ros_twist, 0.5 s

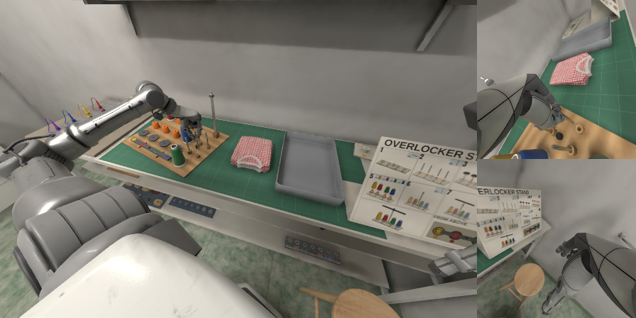R 349 -161 323, 0 0 -100, 54 -84 0, 104, tips 9 -10 133, 25 112 135, 7 113 135, -11 113 131. L 449 561 134, 4 -2 -100, -88 47 -5, 0, tips 17 -40 134, 17 -60 135, 7 -49 68, -11 -47 60. Base. Camera 116 54 553, 56 45 -70, 62 -78 0

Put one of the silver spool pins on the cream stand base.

right_twist: {linear: {x: 0.001, y: 0.000, z: 0.000}, angular: {x: 0.00, y: 0.00, z: 0.00}}
right_gripper: {position: 0.104}
right_thumb: {thumb_x: 0.000, thumb_y: 0.000, thumb_z: 0.000}
right_index: {index_x: 0.000, index_y: 0.000, index_z: 0.000}
right_middle: {middle_x: 0.000, middle_y: 0.000, middle_z: 0.000}
right_ring: {ring_x: 0.000, ring_y: 0.000, ring_z: 0.000}
left_twist: {linear: {x: 0.186, y: -0.075, z: 0.095}, angular: {x: 0.01, y: 0.01, z: 0.21}}
left_gripper: {position: 0.000}
left_thumb: {thumb_x: 0.000, thumb_y: 0.000, thumb_z: -0.002}
left_index: {index_x: 0.000, index_y: 0.000, index_z: 0.000}
left_middle: {middle_x: 0.000, middle_y: 0.000, middle_z: 0.000}
left_ring: {ring_x: 0.000, ring_y: 0.000, ring_z: 0.000}
cmd_vel: {linear: {x: 0.000, y: 0.000}, angular: {z: 0.000}}
